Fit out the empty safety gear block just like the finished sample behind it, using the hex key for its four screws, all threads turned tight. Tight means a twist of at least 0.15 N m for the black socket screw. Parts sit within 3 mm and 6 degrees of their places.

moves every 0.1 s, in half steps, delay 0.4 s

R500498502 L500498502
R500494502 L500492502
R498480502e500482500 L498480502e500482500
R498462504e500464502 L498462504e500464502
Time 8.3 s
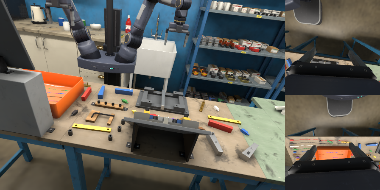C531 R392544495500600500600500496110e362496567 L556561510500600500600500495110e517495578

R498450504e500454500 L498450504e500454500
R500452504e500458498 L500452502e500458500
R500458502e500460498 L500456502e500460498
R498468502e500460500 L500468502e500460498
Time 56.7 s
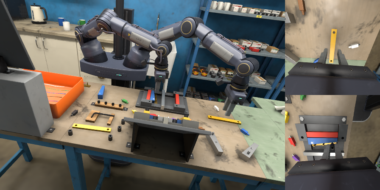C531 R529608445500600500503500600014e458530473 L610607408500600500517500598033e561525465

R496510504
R496508502
R496508502
R496508502
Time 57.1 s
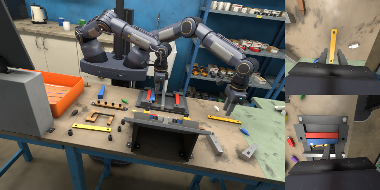C531 R529610444500600500503500600014e458531473 L610607408500600500517500598033e561525465

hold
hold
R498500502500500500510 L502512502
R498498502500500500506 L508526502
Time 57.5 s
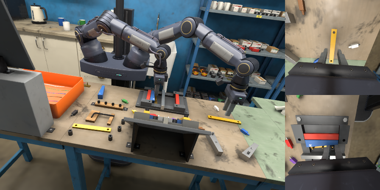C531 R529612445500600500503500600014e458531473 L610607408500600500517500598033e561525465

L508538502
L506540502
L502534500
R498498504 L498524502
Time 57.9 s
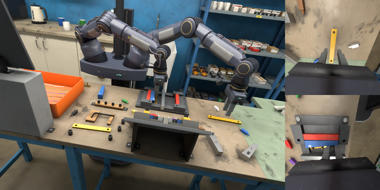C531 R529613445500600500503500600014e458532472 L611609408500600500517500598033e562527465

L498512504
hold
L498498502
L498498502500500500467
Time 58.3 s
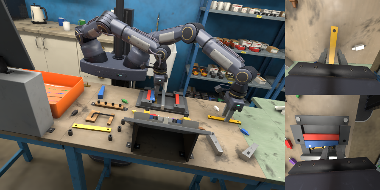C531 R529613444500600500503500600020e458532472 L612617408500600500517500598033e563531464

hold
L498496502
hold
hold
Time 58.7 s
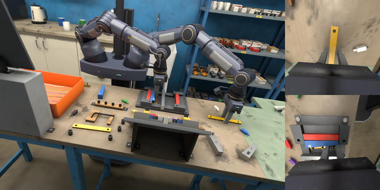C531 R529613445500600500503500600020e458532473 L612619408500600500517500598033e564532463

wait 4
R498488502 L498486502
R498476502 L498474502
R498456502 L498454502
R498440502500500500508 L496436504
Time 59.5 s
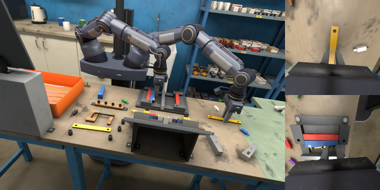C531 R529613445500600500503500600020e458532473 L612619408500600500517500598020e564532463

R496428504 L486430508500506500500
R488430504 L468438512500514500500
R462444498 L436458522500530500500
R434462494 L406476532500544500500
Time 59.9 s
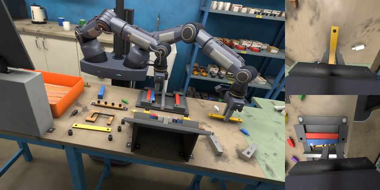C531 R529608445500600500503500600020e458529473 L612614407500600500517500598020e563530464

R404478490500502500500 L386488538500552500500
R382490490e398452480 L378492540500556500500
R372498488500502500500e390456484 L374496542500558500500
R372500488500502500500e396462494 L376496542500558500500
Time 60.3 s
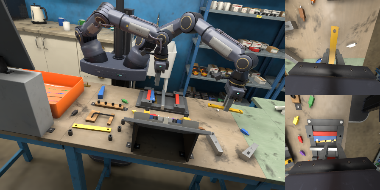C531 R524593444500600500503500600028e450519474 L603602411500600500533500594020e556512471

R370498488e398466504 L376496542502560502500
R370498488500502502500e402470510 L376496542502560502500
R372498488e406474514 L376496542500558500500
R374498488500502500500e408478520 L376496542500558500500
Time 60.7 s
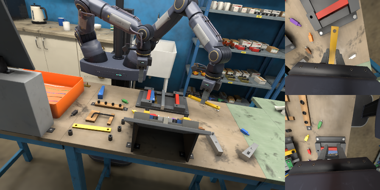C531 R502592442501600500504500600028e433511471 L580601418501600499565500576020e550501478

R370498488500504500500 L374496542500560502500
R370498488 L376496542502558502500
R370498488 L390500538500550500500
R370500486500502502500 L410508530500542500500
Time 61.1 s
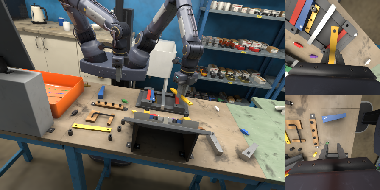C531 R472592438500600500506500600028e406502475 L551601428500600499593500536020e543491488

R372500488 L446516518500526500500
R372498486500502500500 L474522510502512500500
R374498488500502500500 L492518506500504502500
R370498488500504500500 L498512504
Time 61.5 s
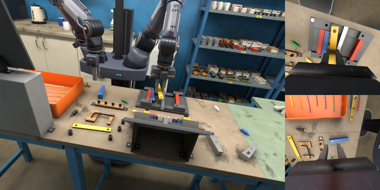C531 R444592435500600500507500600028e388499483 L526601436500600499600500496020e539488491

R374498488 L500504502
R372500486500502502500e454510526
R372500488500502502500e456514522
R374500488
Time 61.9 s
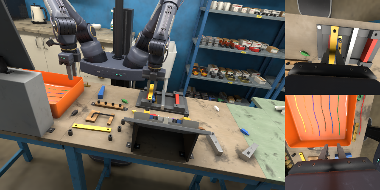C531 R419592432500600500509500600028e378498490 L521605437500600500599500486020e538489488

R374498488500502500500
R374498488
R376500488500504502500
R376500488
